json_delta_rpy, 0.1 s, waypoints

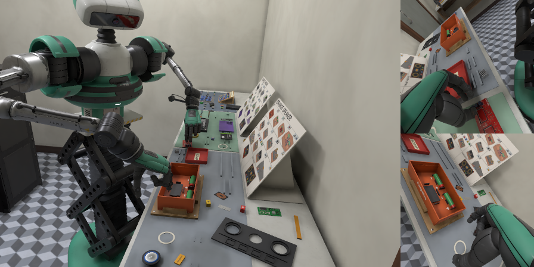R 474 -210 929, 0 1 -100, 47 88 1, 47, tips 15 5 124, 15 90 125, 6 43 74, -10 40 66, -21 39 60. L 212 289 848, 0 1 -100, -62 78 1, 18, tips 15 -30 124, 24 -63 125, 6 -64 126, -10 -40 66, -21 -39 59. Base. Camera 917 -659 1347, -52 77 -37, 82 58 5

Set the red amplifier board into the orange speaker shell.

{"right": {"position": {"x": 0.3, "y": -0.1, "z": -0.6}, "thumb": {"thumb_x": -0.3, "thumb_y": 0.3, "thumb_z": 0.0}, "index": {"index_x": 0.0, "index_y": 0.2, "index_z": 0.0}, "middle": {"middle_x": 0.0, "middle_y": 0.6, "middle_z": -1.6}, "ring": {"ring_x": 0.0, "ring_y": 0.1, "ring_z": 0.1}, "little": {"little_x": 0.2, "little_y": -0.1, "little_z": 0.0}}, "left": {"position": {"x": -0.6, "y": 0.7, "z": -27.6}, "rotation": {"roll": -0.4, "pitch": 0.3, "yaw": 0.5}, "thumb": {"thumb_x": -0.1, "thumb_y": 0.3, "thumb_z": 0.1}, "index": {"index_x": 0.0, "index_y": -0.1, "index_z": 0.0}, "middle": {"middle_x": 0.0, "middle_y": -0.2, "middle_z": 0.1}, "ring": {"ring_x": 0.1, "ring_y": 0.0, "ring_z": -0.4}, "little": {"little_x": 0.4, "little_y": 0.9, "little_z": 0.0}}, "base": {"forward": -0.2, "left": 0.6, "turn_left": 0.0}}
